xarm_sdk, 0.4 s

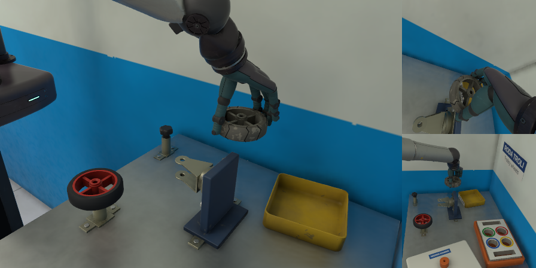R 649 159 1026, 0 0 -100, 46 89 0, 95, tips 15 -10 123, 21 100 125, 4 100 125, -13 95 122, -28 96 107. Base. Camera 812 -351 1286, -38 79 -48, 89 45 5
arm.set_servo_cartesian([649.3, 158.7, 1025.8, -179.8, -0.2, 152.8])
arm.set_gripper_position(837)
arm.move_thumb(14.6, -9.8, 123.5)
arm.move_index(21.0, 99.5, 125.1)
arm.move_middle(4.0, 99.9, 125.2)
arm.move_ring(-12.6, 95.0, 122.0)
arm.move_little(-27.7, 95.9, 106.7)
base.move(0.0, 0.0, 0.0)

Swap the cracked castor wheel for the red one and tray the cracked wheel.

arm.set_servo_cartesian([751.7, 182.2, 994.3, -180.1, 0.3, 144.8])
arm.set_gripper_position(706)
arm.move_thumb(15.7, 21.5, 126.7)
arm.move_index(19.9, 79.7, 127.1)
arm.move_middle(3.8, 89.7, 125.4)
arm.move_ring(-11.9, 90.3, 122.5)
arm.move_little(-27.3, 95.4, 106.4)
base.move(-0.2, -0.1, 0.0)
